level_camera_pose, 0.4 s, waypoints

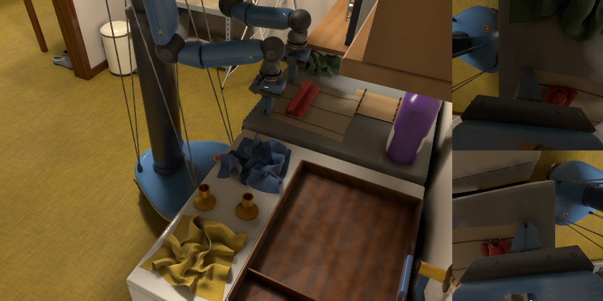R 138 747 1027, 0 100 0, -89 0 45, 5. L 249 747 1233, 0 100 0, 89 0 -46, 0. Base. Camera 1610, 0 67 74, 100 0 0
R535687507500600500411500545005 L562687558500600500589500454000 B500500500

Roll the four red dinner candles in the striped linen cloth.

R535687507500600500411500545002 L562687558500600499589500454000
